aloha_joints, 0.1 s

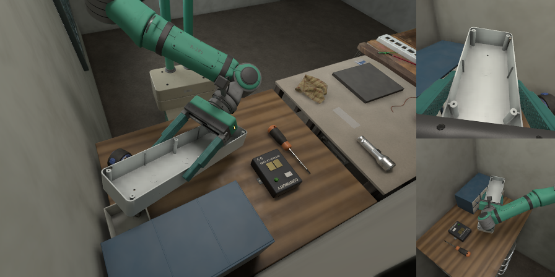R joints 61 90 -111 114 18 -107 -56, 673 -317 150, 45 -84 -30, -89 -44 -11, 102. Camera 955 -360 613, -55 25 -80, 35 94 6
[1.057, 1.572, -1.940, 1.984, 0.306, -1.872, -0.978, 0.80]

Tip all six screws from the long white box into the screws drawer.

[1.027, 1.595, -1.958, 1.966, 0.380, -1.922, -1.072, 0.75]
